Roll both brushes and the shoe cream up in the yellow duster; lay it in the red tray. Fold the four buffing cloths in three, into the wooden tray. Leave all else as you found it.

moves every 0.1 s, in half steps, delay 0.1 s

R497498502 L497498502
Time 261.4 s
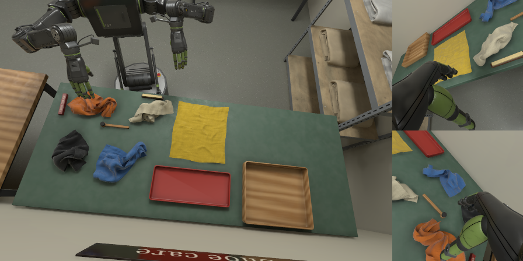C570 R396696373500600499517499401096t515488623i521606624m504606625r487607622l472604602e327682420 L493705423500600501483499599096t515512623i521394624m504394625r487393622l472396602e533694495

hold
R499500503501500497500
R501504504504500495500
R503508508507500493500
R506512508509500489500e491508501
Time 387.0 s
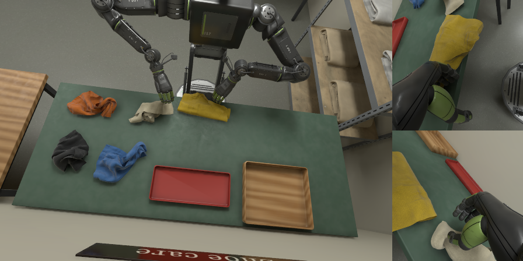C570 R485727378511597477540474412032t514523624i522570626m504570625r487570622l473573610e413660455 L562744395517598513578478558073t515497624i521409625m504409625r488408622l472407608e650689398

L524502513
L517502510
L509500506
hold
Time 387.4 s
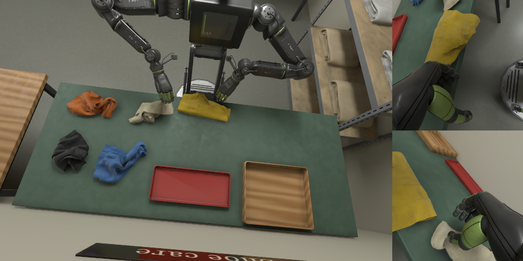C570 R485727378511597477540474412032t514523624i522570626m504570625r487570622l473573610e413660455 L566745398517598513578478558073t515497624i521409625m504409625r488408622l472407608e654689401

L501498502
hold
R504498502
R508498504496494498500e499510506 L504492499
R515498507495488496500e496518512 L507486495498498501500
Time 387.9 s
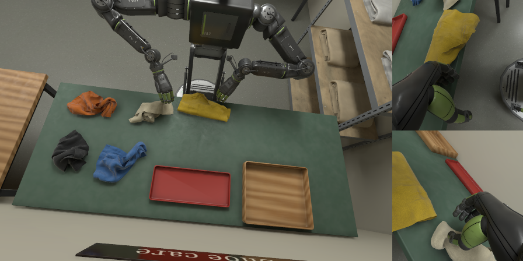C570 R485727378511597476540474412032t514523624i522570626m504570625r487570622l473573610e413661455 L566745398517598513578478558073t515497624i521409625m504409625r488408622l472407608e654688401

R520500508494482495500 L510482493498498504500
R527502508490478492500 L513480491498498504500
R535504508487476492500 L515478487497498502500
R537504508489474491500 L516476481497496502500
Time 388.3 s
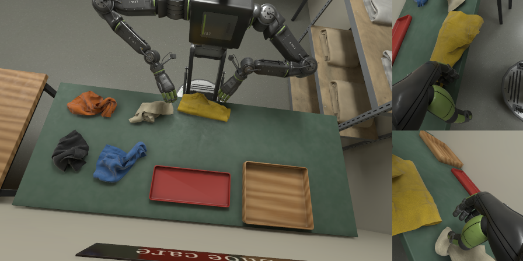C570 R490728380519594472551466421032t514523624i522570626m504570625r487570622l473573610e413664455 L568741396515598512578481560073t515497624i521409625m504409625r488408622l472407608e657685404

R538504510489472491500 L515476480498496504500
R541506510489472491500 L518478480498496504500
R544508511489472491500 L518480480498496504500
R545508508489472491500 L518480477496494505500
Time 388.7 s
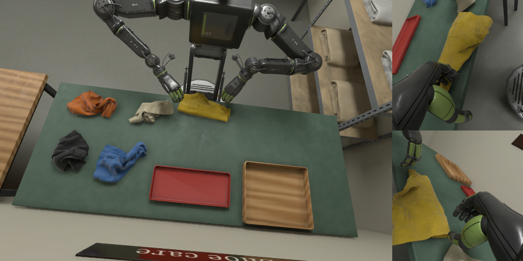C570 R500729381531590470564456437032t514523624i522570626m504570625r487570622l473573610e414667452 L572736391512599510577484562073t515497624i521409625m504409625r488408622l472407608e662681407

R546508510493472490500 L520480476495490503500
R548508510495472489500 L520480476497486502500
R552510508495470489500 L521482474497484502500
R553512510495470489500 L521482471495482503500
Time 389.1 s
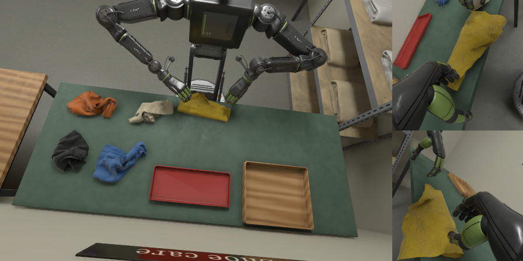C570 R510732383544586473572448454032t514523624i522570626m504570625r487570622l473573610e416674445 L576732385509599509571488569073t515497624i521409625m504409625r488408622l472407608e665678411

R555514508493472490500 L520484469495484503500
R555516506494474492500 L522486468495484503500
R553516502496474491500 L522490465496486505500
R549514500497476492500 L521492464498486504500
